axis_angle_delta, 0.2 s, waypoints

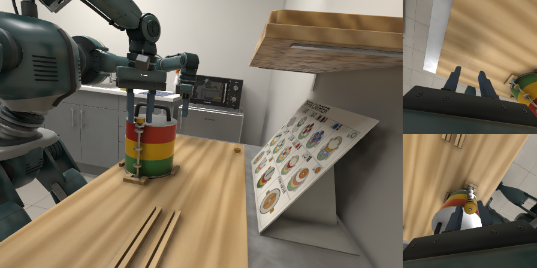R 411 -81 1004, 0 0 -100, -79 -62 0, 34. L 435 302 963, 0 0 -100, 17 -99 0, 41. Base. Camera 650 -600 1127, -14 96 -26, 98 18 11

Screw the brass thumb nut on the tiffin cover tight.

right position: 0.0 0.0 0.0; rotation: 0.00 0.00 1.00 27.4
left position: 0.0 0.0 0.0
base: 0.0 0.0 0.0
